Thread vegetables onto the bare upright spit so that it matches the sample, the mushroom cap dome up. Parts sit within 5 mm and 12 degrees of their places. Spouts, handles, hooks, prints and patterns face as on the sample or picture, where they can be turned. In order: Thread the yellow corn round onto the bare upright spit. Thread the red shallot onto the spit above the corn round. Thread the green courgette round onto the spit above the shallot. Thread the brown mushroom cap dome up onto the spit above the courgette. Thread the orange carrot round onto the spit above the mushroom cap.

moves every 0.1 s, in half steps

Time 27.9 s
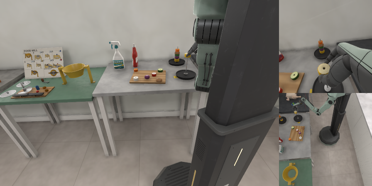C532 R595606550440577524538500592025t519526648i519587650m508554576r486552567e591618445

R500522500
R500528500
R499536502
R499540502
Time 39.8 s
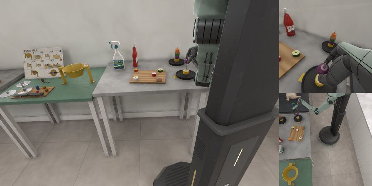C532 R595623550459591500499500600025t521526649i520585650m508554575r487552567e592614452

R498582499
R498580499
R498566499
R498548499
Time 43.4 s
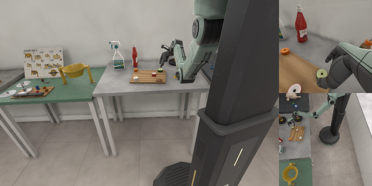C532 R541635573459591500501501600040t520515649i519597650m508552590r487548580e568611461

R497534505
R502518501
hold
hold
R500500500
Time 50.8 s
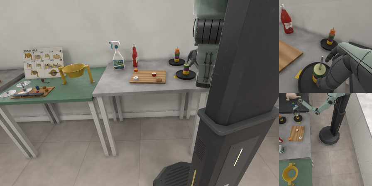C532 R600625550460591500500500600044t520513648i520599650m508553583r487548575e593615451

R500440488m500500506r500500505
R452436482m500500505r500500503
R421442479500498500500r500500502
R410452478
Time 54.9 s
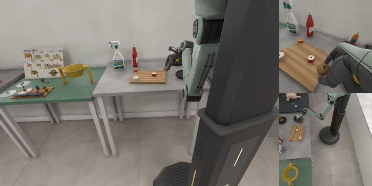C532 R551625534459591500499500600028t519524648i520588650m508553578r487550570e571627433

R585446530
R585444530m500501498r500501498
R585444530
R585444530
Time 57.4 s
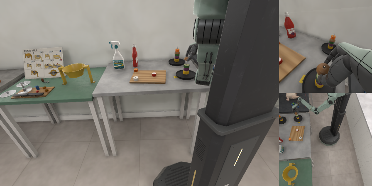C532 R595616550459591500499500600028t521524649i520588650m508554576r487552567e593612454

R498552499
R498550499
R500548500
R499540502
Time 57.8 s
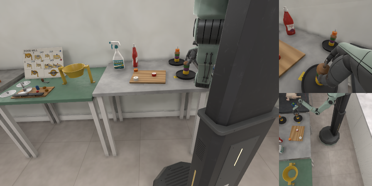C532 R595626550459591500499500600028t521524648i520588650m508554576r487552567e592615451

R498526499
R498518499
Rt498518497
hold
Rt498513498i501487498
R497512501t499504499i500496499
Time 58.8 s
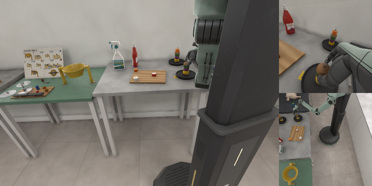C532 R595627550459591500499500600031t522522648i520590650m508554576r487552567e592615450

R500500500t500498500i500502500
R507492500t499493500i500507500m500499504r500499504
R519480500t498488500i500511500m500499507r500497507
R531462503t498492500i499508500m500500507r500497508
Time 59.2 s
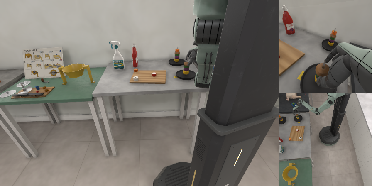C532 R597625550459591500499500600041t521515648i520598650m508553580r487550571e593614451

R530452509m500500507r500499507
R481470519m499500506r500500505
R425494528t499505500i500497500m499499505r500500504
R395508531t499507500i500494500
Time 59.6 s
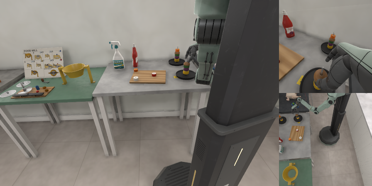C532 R593618554459591500499500600045t520512648i519601650m508553588r487549579e592612456

R394510530t500506500i500494500
R399510528t500504500i500494500
R404510529i500498500
R401510530t501508500i501492500m501500498r500500498
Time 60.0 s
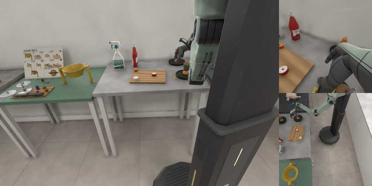C532 R570621560460591499499500600035t519519648i519594650m507552589r487549580e581613458

R398510530t500501500i500499500m500500501r500499500
R396510529t500504500i500494500m500501500r500500499
R399510528t500497500i500502500m500500501r500500501
R402510528
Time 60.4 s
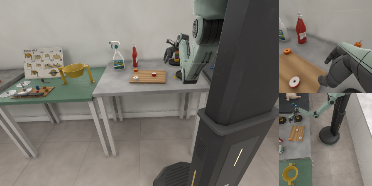C532 R547623567460591499499500600029t519522648i520589650m508552589r487548579e571612460

R401510530m500500501
R401512530
R401510530502502501500
R399510528
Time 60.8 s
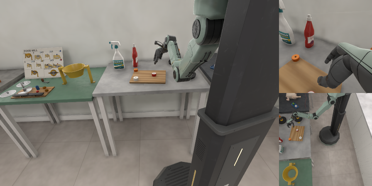C532 R525626573459591499500501600033t520520648i520592650m508552590r487548580e561608464

R399510528
R401510530
R400510531
R401514530
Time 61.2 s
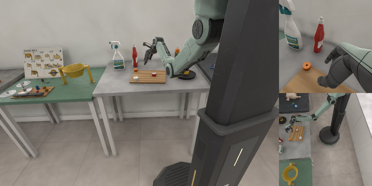C532 R502628579459591499500501600033t520520648i520592650m508552590r487548580e550602469

R405518527
R418530524
R438540520
R466540512
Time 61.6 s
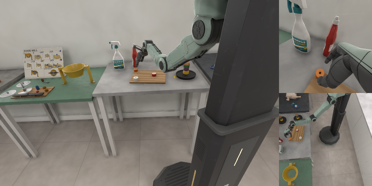C532 R484634584459591499499501600033t520520648i520592650m508552590r487548580e541594474

R487530506
R501518503
hold
R503500499
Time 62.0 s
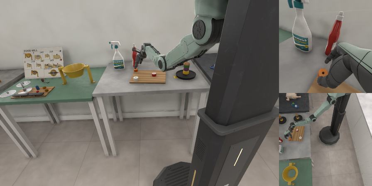C532 R482639585459591500500500600033t520520648i520592650m508552590r487548580e540593474

hold
R500502500
R500510500
R503520499t500502500i500499500
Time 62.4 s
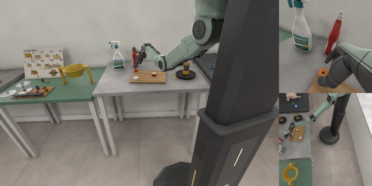C532 R482640585459591500500500600033t520520648i520592650m508552590r487548580e540593474

R503532499t500504500i500498500m500500499
R500538500t500509499i500492499m500500497r500500498
R500530500t500502500i500498500m500500501r500501500
R500518500t500503501i500497501m500500501r500500501
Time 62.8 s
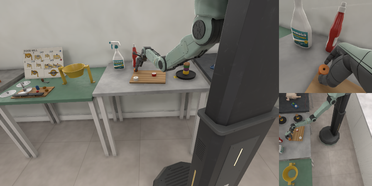C532 R482647585459591500500500600025t520526648i520587649m508552588r487549579e540593474

R501510498t500504501i500495501r500500501
Rt500509500i501491500
R500500500t500510500i501490500
Rt500507498i501491498r500500499
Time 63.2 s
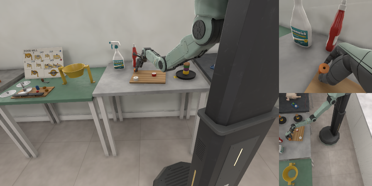C532 R482648584459591500500500600019t520530649i520584651m508552589r487549580e540594474

R500498500t502519494i503479493m500500497r500500497
R500484500t503532489i505467488m500500496r500500496
R503464499t503536488i505467488m500500496
R518442495t504536488m500500496r500500497
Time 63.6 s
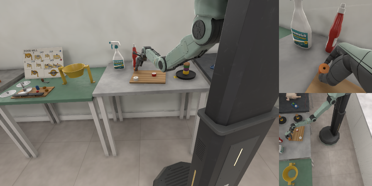C532 R482644585459591500500500600018t519530649i520581650m508552585r487549576e540594473

R538430489i506467488m500500496r500500497
R562438480m500500496r500500497
R584454473m500500496r500501497
R595464470m500500496r500501497
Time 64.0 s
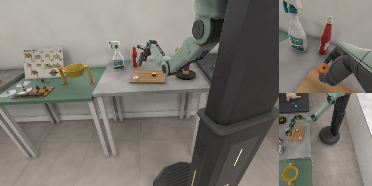C532 R495631581459591501500499600018t519530649i523582650m508553580r487549572e547601470

R597468469
R597470469m500501497r500501497
R597468469
R599468468
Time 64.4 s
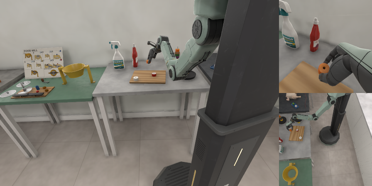C532 R517624574459591501500499600018t519530649i523582650m508553576r487550569e557607465

R599468468t505535488r500501499
R597470469
R597468469
R599468468
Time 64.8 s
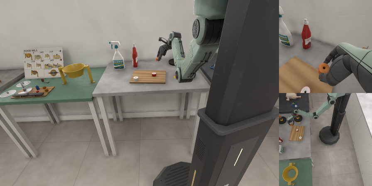C532 R538617568459591501500499600018t519530649i523582650m508554576r487551568e567610462

R599468468
R599468470
R599468470t506535488
R597468469
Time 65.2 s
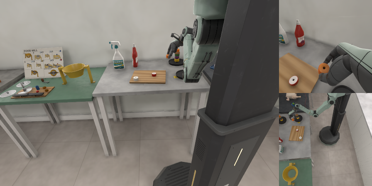C532 R560610561459591501500499600018t520530649i523582650m508554576r487551568e578610461

R597468469
R597470469
R597476469
R589488471
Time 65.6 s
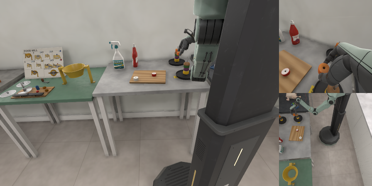C532 R581604554459591501500499600018t521530649i523582650m508554576r487551568e589609461

R577500475
R556506483
R535506489
R515504495498500499500
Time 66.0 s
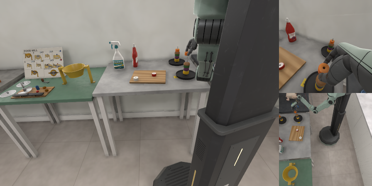C532 R595604550459591500500500600018t521530649i523582650m508554576r487551568e595608459

Rt506535488
hold
R500500500
hold
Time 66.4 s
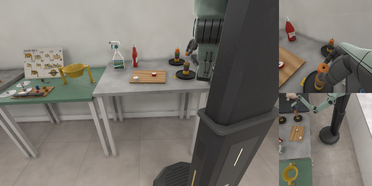C532 R595605550459591500500500600018t523530649i523582650m508554576r487551568e596608459

R501506498
R500512500
R500516500
R500518500
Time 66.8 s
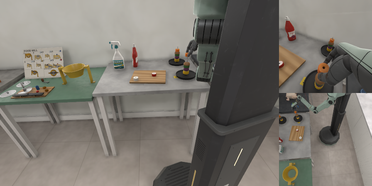C532 R595607550459591500500500600018t523530649i523582650m508554576r487551568e595609458

R500520500
R500524500
R500534500
R500550500
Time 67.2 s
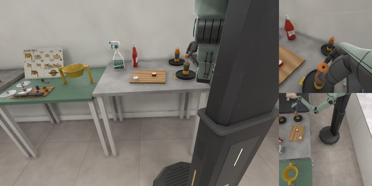C532 R595610550459591501500499600018t526530649i523582650m508554576r487551568e595610457

R498560499t497534488i503466487
R496570500
R496572500
R496566500
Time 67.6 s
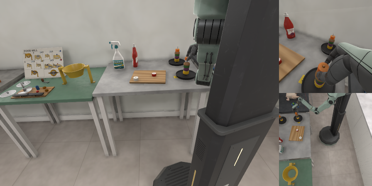C532 R596617550459591501500498600017t529531648i520581649m508554576r487551568e594613454

R497552501
hold
hold
hold
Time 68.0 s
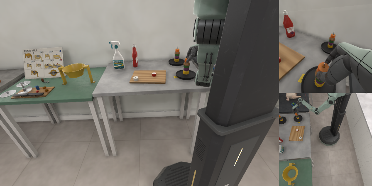C532 R596619550459591501500498600017t529531648i520581649m508554576r487551568e593613453

R496544500
R496552500
R496548500
hold
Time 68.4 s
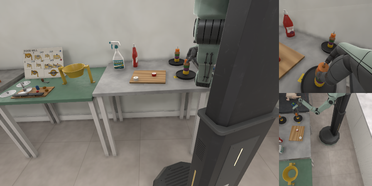C532 R596621550459591502500498600017t529531648i520581649m508554576r487551568e593614452

hold
R497526501t497518496i503483496
R497512501t500501500i500499500
R497508501t500499500i499500500
R496504500i500501500
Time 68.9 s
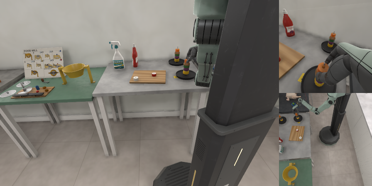C532 R596621551459591500500500600020t529528649i520582649m508554576r487551568e593614452

R497500498t499500500
R498498499i500501500
R506492499t500496500i500504500m500500501r500500501
R514482500t496492500i500509500m500499506r500498505
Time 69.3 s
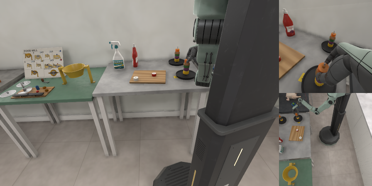C532 R596620550459591500500500600023t529527649i520585650m508554576r487551568e593613453

R531466500t494491500i500510500m500500507r500499506
R545454500t493494500i500505500m500500507r500499507
R558444499t495497500m500500507r500499506
R567438500t497499500m500499506r500499505
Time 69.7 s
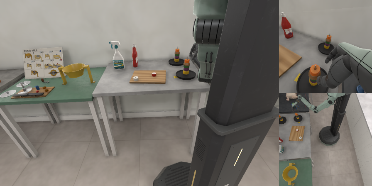C532 R605610550459591500500500600036t521519649i520594650m508553585r487549576e600608457

R562442499r500499503
R550450499t499500500
R536464499
R521478501
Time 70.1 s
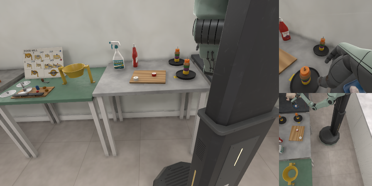C532 R617599550459591500500500600036t520518649i520593650m508552589r487548579e608600462

R509492501
hold
R498500499
hold
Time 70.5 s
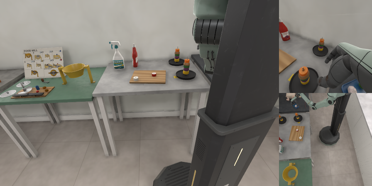C532 R618598550459591500500500600036t520518649i520593650m508552589r487548579e609599462

hold
hold
R500500500
hold
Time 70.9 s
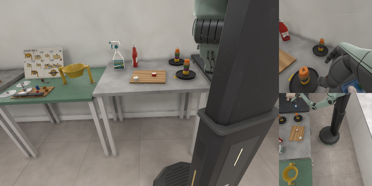C532 R618598550459591500500500600036t520518649i520593650m508552589r487548579e609599462

hold
hold
hold
hold
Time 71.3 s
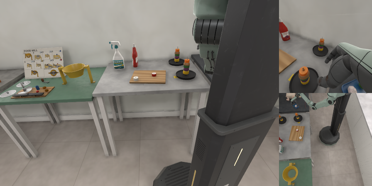C532 R618598550459591500500500600036t520518649i520593650m508552589r487548579e609599462

done
